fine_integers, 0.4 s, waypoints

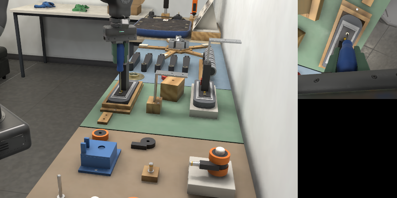R 540 -105 936, 1 0 -100, -91 42 0, 27. Base. Camera -200 -957 1267, 67 63 -40, 70 -72 3
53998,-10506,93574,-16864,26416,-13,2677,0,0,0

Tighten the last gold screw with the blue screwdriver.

54005,-10557,93410,-15266,27478,10,0,-14,-8,0
